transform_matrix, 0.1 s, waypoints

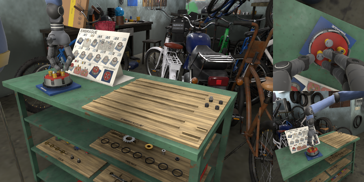R 751 118 118, 0 0 -100, 3 100 0, 18, tips 0 -21 177, 15 20 178, -15 19 178. Base. Camera -171 -511 403, 90 24 -37, 25 -97 0
matrix: -0.999 0.034 0.005 0.751 0.034 0.999 0.002 0.118 -0.005 0.002 -1.000 0.118; gripper: 0.018; thumb: 0.000 -0.021 0.177; index: 0.015 0.020 0.178; middle: -0.015 0.019 0.178
base: 0.000 0.000 0.000

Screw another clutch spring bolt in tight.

matrix: -0.832 -0.554 0.005 0.754 -0.554 0.832 0.002 0.119 -0.005 -0.001 -1.000 0.118; middle: -0.015 0.020 0.178
base: 0.000 0.000 0.001
